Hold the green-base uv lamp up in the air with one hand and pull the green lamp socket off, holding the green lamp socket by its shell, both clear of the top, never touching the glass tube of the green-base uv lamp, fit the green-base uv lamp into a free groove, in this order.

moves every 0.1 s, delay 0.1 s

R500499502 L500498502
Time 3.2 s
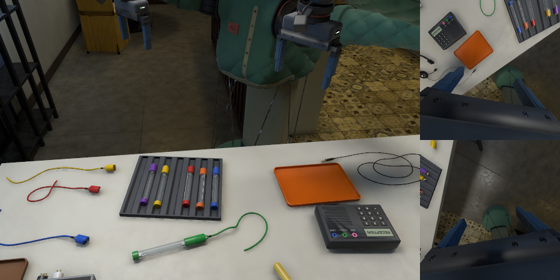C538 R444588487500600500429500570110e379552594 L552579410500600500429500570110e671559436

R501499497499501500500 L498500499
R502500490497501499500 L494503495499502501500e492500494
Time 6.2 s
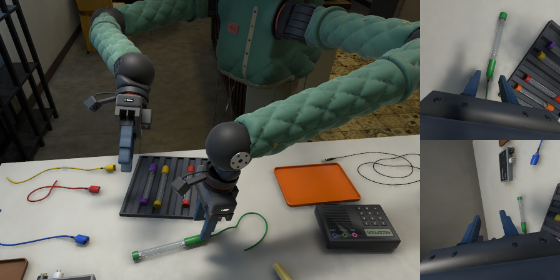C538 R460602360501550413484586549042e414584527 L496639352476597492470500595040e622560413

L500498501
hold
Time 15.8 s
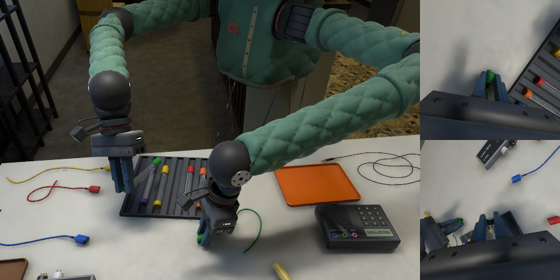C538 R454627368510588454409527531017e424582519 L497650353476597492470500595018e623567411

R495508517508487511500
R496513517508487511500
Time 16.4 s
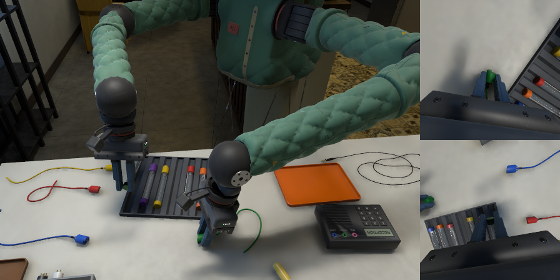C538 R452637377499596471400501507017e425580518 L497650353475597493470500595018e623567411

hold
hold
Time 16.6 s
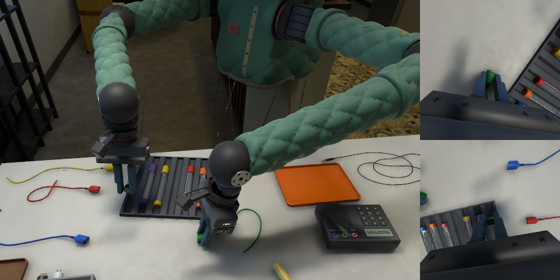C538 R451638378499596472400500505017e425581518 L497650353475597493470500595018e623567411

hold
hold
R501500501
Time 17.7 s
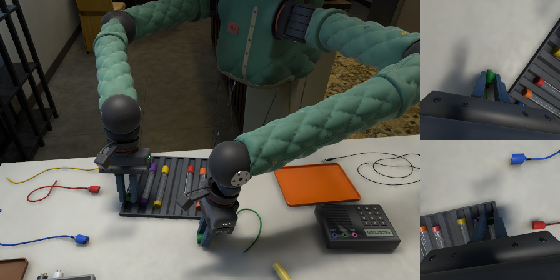C538 R451646377499596472400500504017e425585518 L497650353475597493470500595018e623567411

R501501502
R500499502
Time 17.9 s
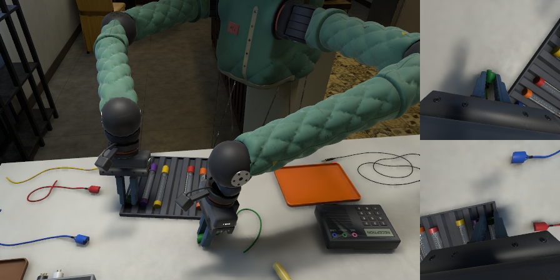C538 R451647377499596472400500504017e425586518 L497650353475597493470500595018e623567411

hold
hold
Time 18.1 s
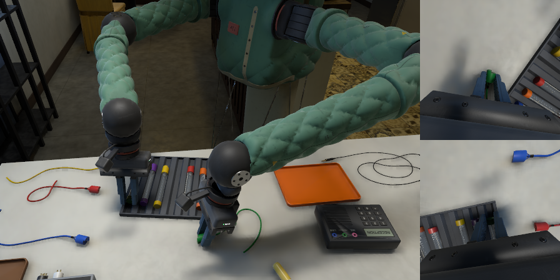C538 R452648377499596472400500504017e425586518 L497650353475597493470500595018e623567411

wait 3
R501498501
hold
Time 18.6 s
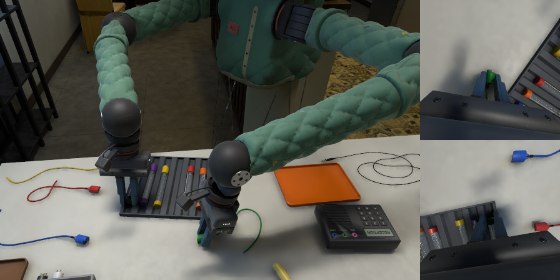C538 R451648377499596472400500504017e425586518 L497650353475597493470500595018e623567411

hold
hold
R500498502500500500510 L500498501500500500512
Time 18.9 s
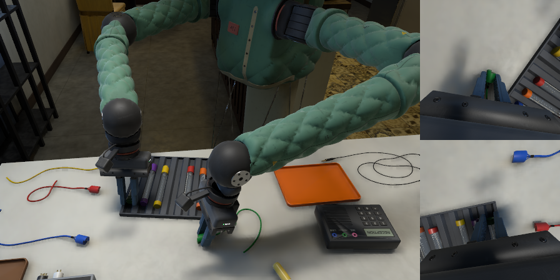C538 R452648377499596472400500504017e425586518 L497650353475597493470500595018e623567411

R500498502500500500508
hold
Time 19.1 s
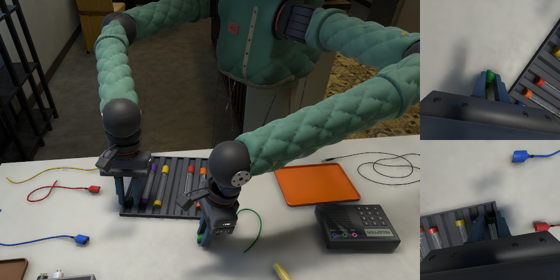C538 R452648377499596472400500504027e425586518 L497650353475597493470500595024e623568411

hold
R500496501 L501495502
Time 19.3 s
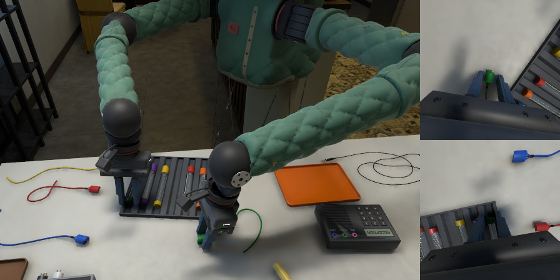C538 R452648377499596472400500504025e425586518 L497650353475597493470500595030e623568411

R500492501 L501491502
R501483502 L500483502
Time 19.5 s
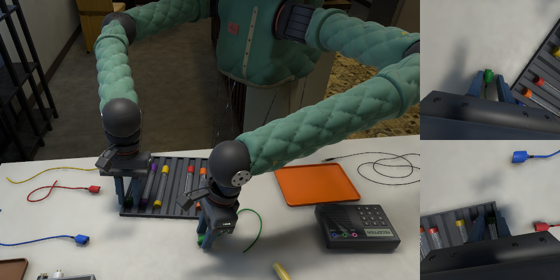C538 R452647377499596472400500504025e425585518 L498649353475597493470500595030e623567412

R500473502 L500474502
R500463502 L500463501e493490500
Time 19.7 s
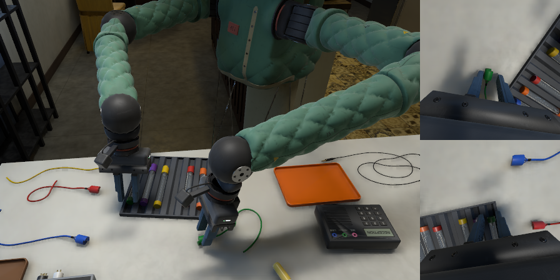C538 R452642377499596472400500504025e425582518 L497645353475597493470500595030e624566412

R500455502 L500454501e493486501
R501453502 L499452502
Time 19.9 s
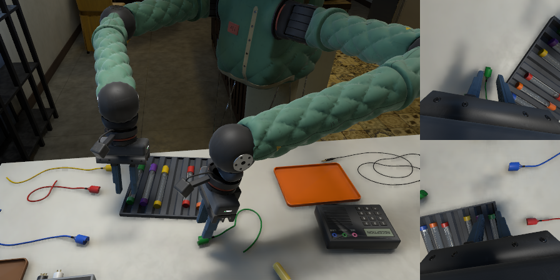C538 R452635377499596472400500504025e425580518 L497638353475597493470500595030e624565412

R500457502 L500457502
R500466502500500500535 L500466501500500500530
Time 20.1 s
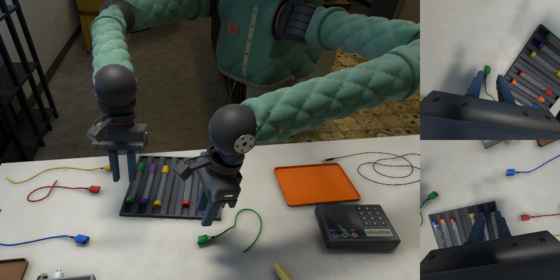C538 R452626377499596472400500504025e426575518 L497628353475597492470500595030e625561413

R500478502 L500478501
R500487501 L500487501
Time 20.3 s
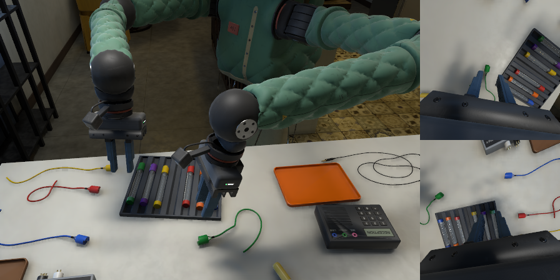C538 R452619377499596472400500504025e426572518 L497622353475597493470500595043e625560414

L500493502
hold
